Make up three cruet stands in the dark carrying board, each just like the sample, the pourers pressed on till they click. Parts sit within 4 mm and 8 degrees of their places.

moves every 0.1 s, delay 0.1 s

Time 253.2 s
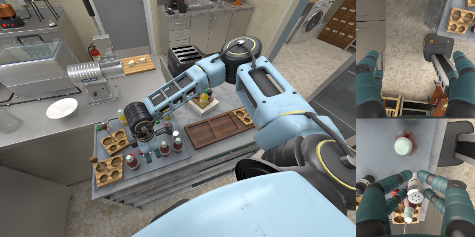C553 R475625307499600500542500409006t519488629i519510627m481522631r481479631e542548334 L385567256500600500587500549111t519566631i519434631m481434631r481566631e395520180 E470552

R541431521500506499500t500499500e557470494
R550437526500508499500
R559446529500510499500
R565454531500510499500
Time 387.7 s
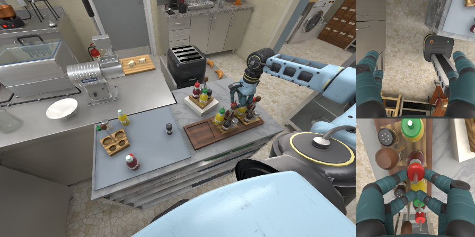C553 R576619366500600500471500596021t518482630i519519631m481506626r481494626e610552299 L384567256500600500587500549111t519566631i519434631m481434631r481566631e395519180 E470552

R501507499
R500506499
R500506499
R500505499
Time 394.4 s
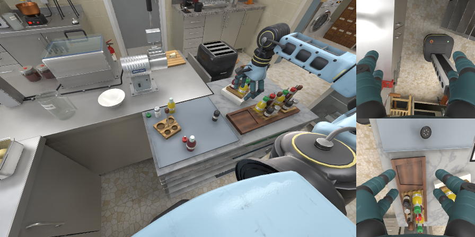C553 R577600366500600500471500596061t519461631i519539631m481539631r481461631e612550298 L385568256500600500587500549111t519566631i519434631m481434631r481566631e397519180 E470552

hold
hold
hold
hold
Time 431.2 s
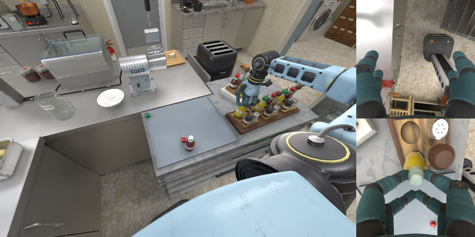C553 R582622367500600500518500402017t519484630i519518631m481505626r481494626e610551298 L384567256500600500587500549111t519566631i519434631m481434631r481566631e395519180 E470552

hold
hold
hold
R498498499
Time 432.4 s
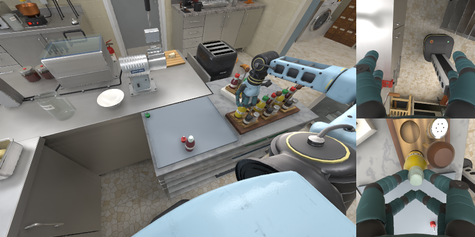C553 R582622367500600500518500402017t519484630i519517631m481505626r481494626e610551298 L384567256500600500587500549111t519566631i519434631m481434631r481566631e395519180 E470552

R500506498
R500506498
R500506499
R500506499
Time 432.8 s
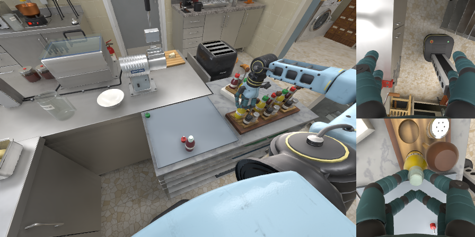C553 R582625367500600500518500402017t519484630i519517631m481505626r481494626e610551298 L384567256500600500587500549111t519566631i519434631m481434631r481566631e395519180 E470552

R500506499
R500506498
R500507498
R500505498
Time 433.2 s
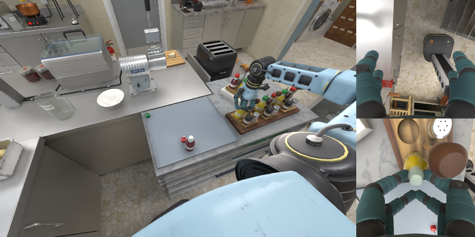C553 R582627367500600500518500402017t519484630i519517631m481505626r481494626e610552298 L384567256500600500587500549111t519566631i519434631m481434631r481566631e395519180 E470552

R500503499
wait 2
Rt500516494i500474487m500487493r500514493
R500499499t500506498i500489496m500495497r500505497
R500497499t500499500i500501500m500501500r500499500
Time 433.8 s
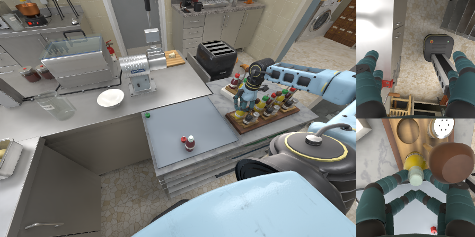C553 R582629367500600500518500402018t519484630i519517631m481505626r481494626e610552299 L384567256500600500587500549111t519566631i519434631m481434631r481566631e395519180 E470552

R500495499t500497500i500503500m500503500r500497500
R500487499t500496500i500505500m500504500r500495500
R499479498500501500500t500484500i500515500m500520503r500481503
R492471493500503500500t500477500i500520500m500529504r500472504
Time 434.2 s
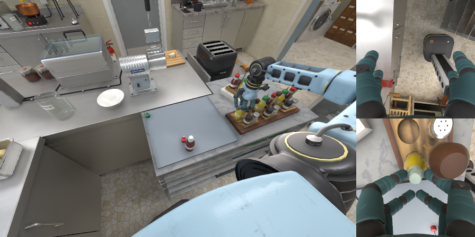C553 R582626367500600500518500402026t519479630i519521631m481509627r481490627e610552299 L384567256500600500587500549111t519566631i519434631m481434631r481566631e395519180 E470552

R482468487500506500500t500483501m500527504r500474504
R464474477500513500500t500491500m500518502r500482502
R448482468500519500500m500509500e502501498
R436491461500524500500m500505500r500495500e498504504
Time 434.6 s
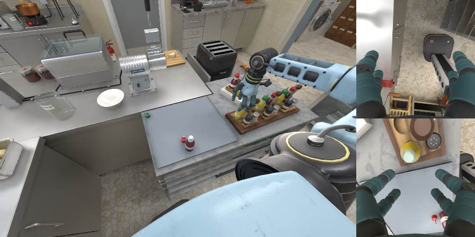C553 R575617363500600500509500400063t519460631i519539631m481536631r481464631e611550296 L384567256500600500587500549111t519566631i519434631m481434631r481566631e395519180 E470552

R430496458500527500500e495508511
R429499457500528500500
R429500457499528501500
R429500457499528501500
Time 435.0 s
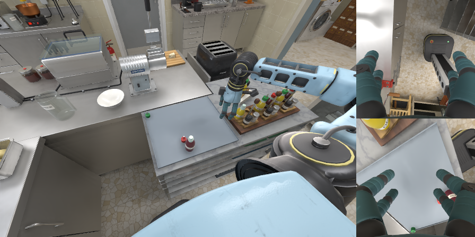C553 R550616348501600501475501403064t519460631i519540631m481540631r481461631e609552301 L384567256500600500587500549111t519566631i519434631m481434631r481566631e395519180 E470552

R429501456499528501500
R429501456499528501500
R431503457500527501500
R438508461500524501500e458521539
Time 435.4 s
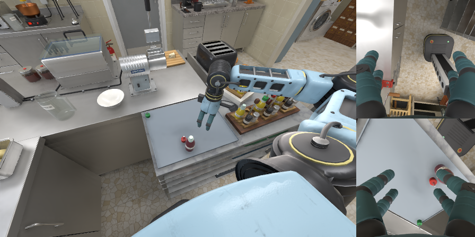C553 R530616337501600500450501413064t519460631i519540631m481540631r481461631e603557310 L384567256500600500587500549111t519566631i519434631m481434631r481566631e395519180 E470552

R447514467500519501500
R463517477499512501500
R479518485499506501500
R491513493
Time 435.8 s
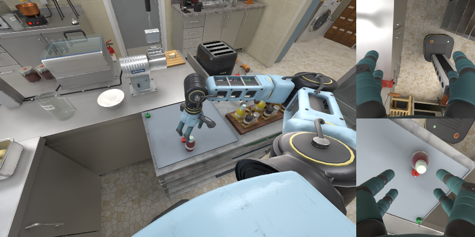C553 R514621327501600500433501425064t519460631i519540631m481540631r481461631e590564321 L385568256500600500587500549111t519566631i519434631m481434631r481566631e395519180 E470552

R498507496500501501500
R500502499
hold
hold
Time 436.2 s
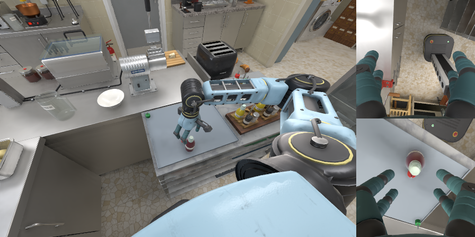C553 R512623326500600500432500426064t519460631i519540631m481540631r481461631e588566322 L385568256500600500587500549111t519566631i519434631m481434631r481566631e395519180 E470552

hold
hold
R502500499
hold
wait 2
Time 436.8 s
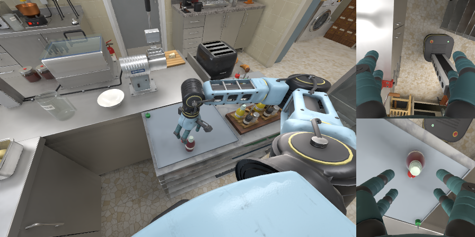C553 R512623326500600500432500426064t519460631i519540631m481540631r481461631e588566322 L385568256500600500587500549111t519566631i519434631m481434631r481566631e395519180 E470552

R501510500t500506500i500494500m500494500r500506500
R501520500t500512500i500488500m500488500r500512500
R501524500t500512500i500488500m500488500r500512500
R501520500t500512500i500488500m500488500r500512500
Rt500512500i500488500m500488500r500512500
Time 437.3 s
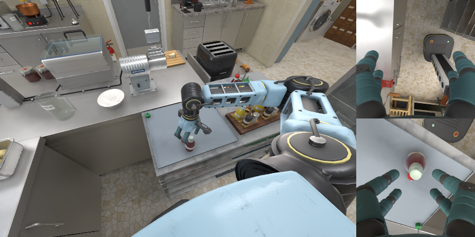C553 R512628326501600500432500426046t519469631i519532631m481531631r481469631e588567322 L385568256500600500587500549111t519566631i519434631m481434631r481566631e395519180 E470552

R501505499t500512500i500488500m500487500r500512500
Rt500506500i500494500m500494500r500506500
Rt500506498i500490497m500490497r500510497
Rt500512495i500480492m500480492r500520492
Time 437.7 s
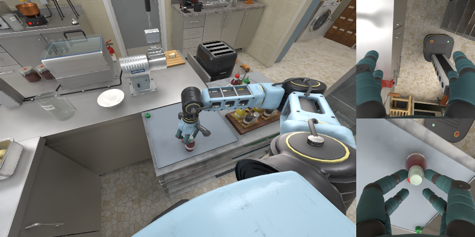C553 R512631326500600500432500426022t519482631i519520631m481519631r481481631e588568322 L385568256500600500587500549111t519566631i519434631m481434631r481566631e395519180 E470552

R501498500t500519491i500470485m500471485r500529485
R502490501t500519491i500470485m500475486r500524487
R506480504500502500500t500520491i500469484m500482489
R517466512500509500500m500483490
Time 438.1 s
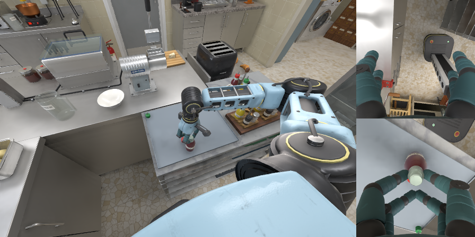C553 R512631326500600500432500426017t519484630i519518630m481505626r481495626e588568322 L385568256500600500587500549111t519566631i519434631m481434631r481566631e395519180 E470552

R530456521500517500500
R545453531500526500500
R554455536500532500500
R561459539500536500500
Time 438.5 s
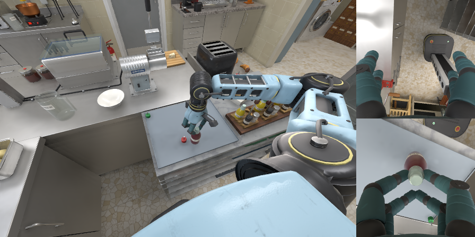C553 R520619332500600500422500437017t519484630i519517630m481505626r481495626e595562317 L385568256500600500587500549111t519566631i519434631m481434631r481566631e395519180 E470552

R564462538500537500500
R566463537500537500500
R567464536500537500500
R567464534500537499500
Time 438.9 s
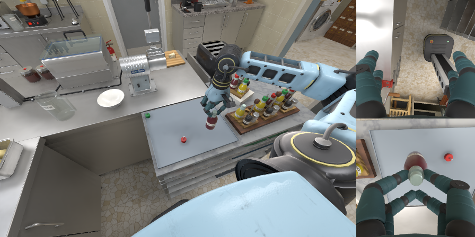C553 R540606345499600500404500474017t519484630i519517630m481505626r481495626e606554306 L384568256500600500587500549111t519566631i519434631m481434631r481566631e395519180 E470552

R568464533500537499500e511494482
R568464532500537499500
R568464532500537499500
R569464532500537499500
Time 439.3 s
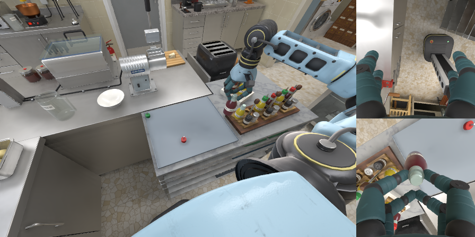C553 R562594356499600500401499515017t519484630i519517630m481505626r481495626e610551298 L384567256500600500587500549111t519566631i519434631m481434631r481566631e395519180 E470552

R569465532500537499500
R570469533500537499500
R568476533501536499500
R562491530501530498500
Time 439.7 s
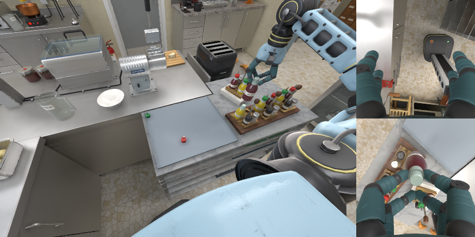C553 R584583367499600499416499554017t519484630i519517630m481505626r481495626e610550298 L384567256500600500587500549111t519566631i519434631m481434631r481566631e395519180 E470552

R552509525500522498500
R535534517500513498500
R519556509
R507572503
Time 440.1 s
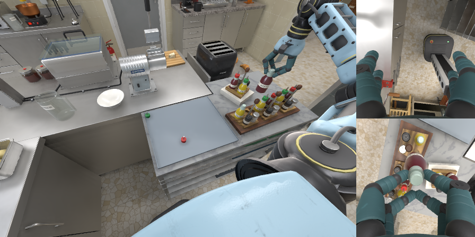C553 R603583376499600499434500576017t519484630i519517630m481505626r481495626e607551303 L384567256500600500587500549111t519566631i519434631m481434631r481566631e395519180 E470552

R501578500
R500575498
R499567498
R499552498
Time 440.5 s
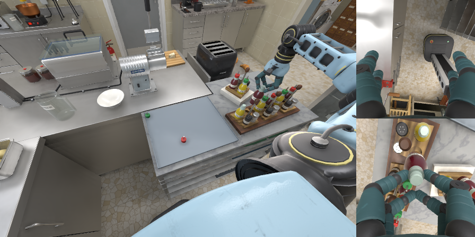C553 R605607377500600500436500577017t519484630i519517630m481505626r481495626e609552301 L384567256500600500587500549111t519566631i519434631m481434631r481566631e395519180 E470552

R499536498
R499519498
R499508498
hold
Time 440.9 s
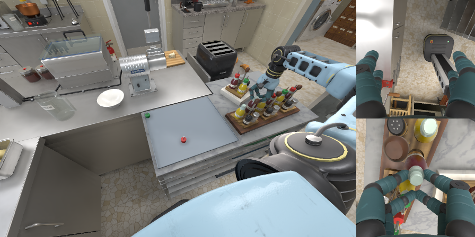C553 R605621377500600500436500577017t519484630i519517630m481505626r481495626e608553301 L384567256500600500587500549111t519566631i519434631m481434631r481566631e395519180 E470552

hold
hold
hold
hold
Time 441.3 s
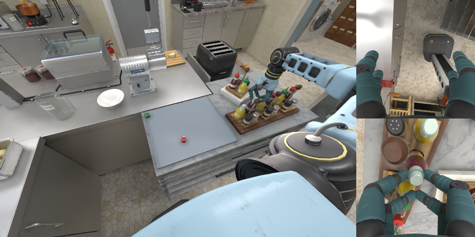C553 R605622377500600500436500577017t519484630i519517630m481505626r481495626e608553302 L384567256500600500587500549111t519566631i519434631m481434631r481566631e395519180 E470552

R499498498
hold
hold
R499498498
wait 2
Rt500519492i500469483
hold
R499501499
R499504499
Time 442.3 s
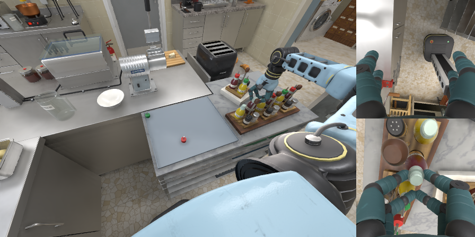C553 R604622377500600500436500577017t519484630i519517630m481505626r481495626e608553301 L384567256500600500587500549111t519566631i519434631m481434631r481566631e395519180 E470552

R498506498
R499506498
R499506498
R500506499
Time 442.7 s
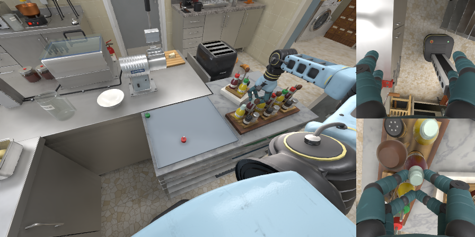C553 R604624377500600500436500577017t519484630i519517630m481505626r481495626e608553302 L384567256500600500587500549111t519566631i519434631m481434631r481566631e395519180 E470552

R500506499
R500506499
R500506498
R500506498
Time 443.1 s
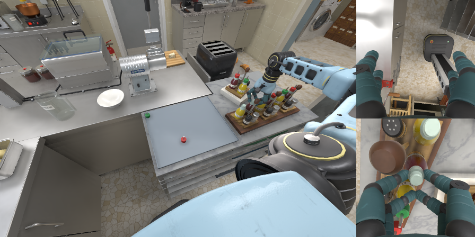C553 R604626377500600500436500577017t519484630i519517630m481505626r481495626e608554302 L384567256500600500587500549111t519566631i519434631m481434631r481566631e395519180 E470552

R500505498
hold
R499501499
hold
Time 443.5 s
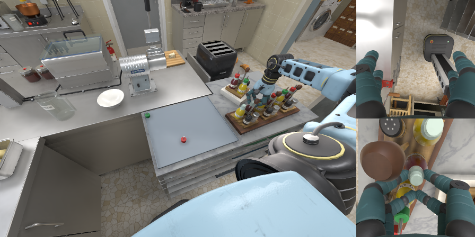C553 R604629377500600500436500577017t519484630i519517630m481505626r481495626e608554302 L384567256500600500587500549111t519566631i519434631m481434631r481566631e395519180 E470552

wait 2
Rt500514495i500475489m500487493r500513493
Rt500505499i500491497m500495498r500505498
R500497499t500499500i500501500m500501500r500499500
R500495499t500497500i500503500m500503500r500497500
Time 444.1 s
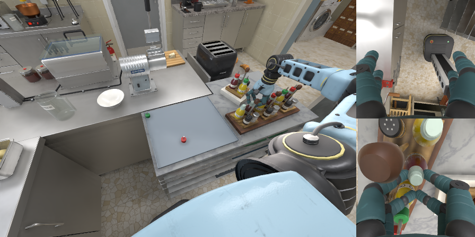C553 R604629377500600500436500577018t519483630i519517630m481506627r481494626e608554303 L384567256500600500587500549111t519566631i519434631m481434631r481566631e395519180 E470552

R500487499t500496500i500505500m500505500r500495500
R500476498t500482500i500518500m500522503r500479503
R499457498t500471499i500522500m500530504r500470504
R497442497t500480500i500518500m500528503r500472503
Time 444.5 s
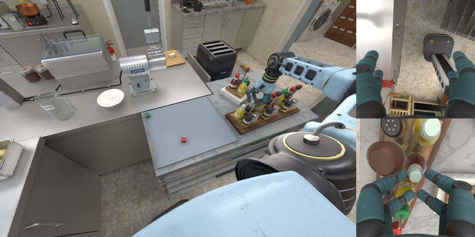C553 R604625377500600500436500577031t519477631i519524631m481512628r481488627e608553302 L384567256500600500587500549111t519566631i519434631m481434631r481566631e395519180 E470552

R486438493500499500500t500492500r500481502e506495491
R472445486500496500500m500509501e506498491
R453463479500487500500m500505500e505498490
R438481473500478500500r500498500
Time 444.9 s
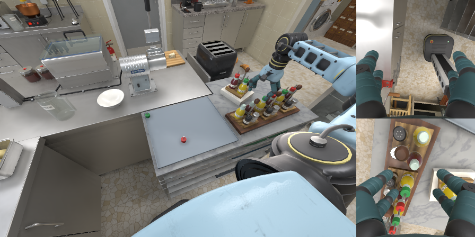C553 R600607375500600500435500576067t519458631i519541631m481539631r481461631e610551299 L384567256500600500587500549111t519566631i519434631m481434631r481566631e395519180 E470552

R429499469499470500500
R425511467499466500500r500499500
R425520467499464501500
R426526467499463501500
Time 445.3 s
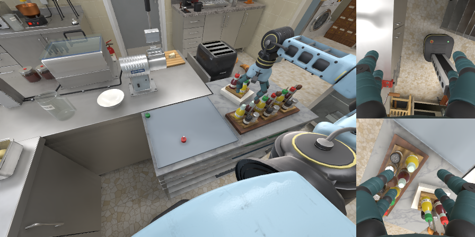C553 R577605366501600501414501551067t519458631i519541631m481541631r481459631e611551297 L384567256500600500587500549111t519566631i519434631m481434631r481566631e395519180 E470552

R427529468499463501500
R427531468499463501500
R427531468499464501500
R427532468499464501500
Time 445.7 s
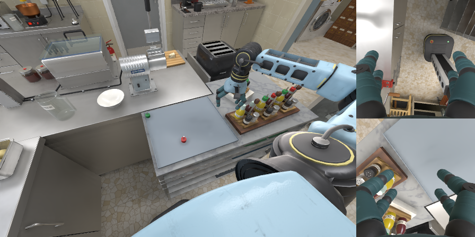C553 R556613357501600501402501517067t519458631i519541631m481542631r481459631e608553302 L384567256500600500587500549111t519566631i519434631m481434631r481566631e395519180 E470552

R428531468499464501500
R428532468500463501500
R429531468500464501500e459526536
R430531469500465501500e454525535
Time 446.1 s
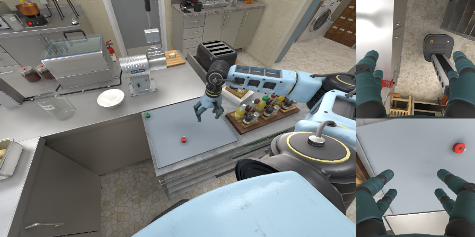C553 R532623348501600500403501476067t519458631i519541631m481542631r481459631e600560313 L384567256500600500587500549111t519566631i519434631m481434631r481566631e395519180 E470552

R437530472500469501500e454524530
R447530476500474501500
R464527483500482501500
R480523490500490501500
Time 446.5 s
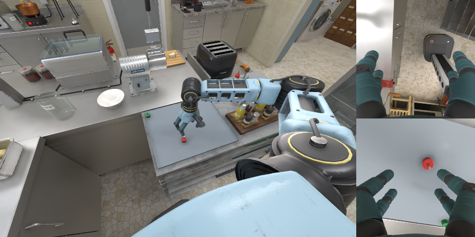C553 R511633339501600500418501443067t519458631i519541631m481542631r481459631e585568324 L385567256500600500587500549111t519566631i519434631m481434631r481566631e395519180 E470552

R492514495
hold
hold
hold
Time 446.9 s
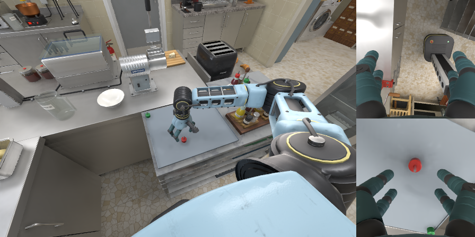C553 R506639336500600500423500436067t519458631i519541631m481542631r481459631e580572325 L385567256500600500587500549111t519566631i519434631m481434631r481566631e395519180 E470552

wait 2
R501500500
R502500500
hold
R502500500
